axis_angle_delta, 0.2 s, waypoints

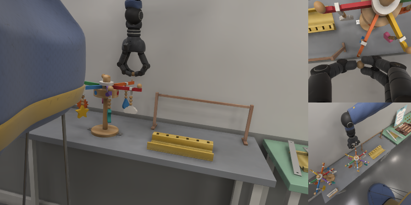R 799 -66 243, 11 -2 -99, 17 99 -1, 8, tips 0 -17 158, 15 13 159, -15 13 160. Base. Camera -210 -390 404, 94 20 -26, 23 -97 9

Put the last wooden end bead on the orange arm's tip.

position: -0.5 -0.1 -0.2; gripper: 0.0; thumb: 0.0 0.2 -0.1; index: 0.0 -0.1 0.0; middle: 0.0 -0.2 -0.1
base: 0.0 0.0 0.0
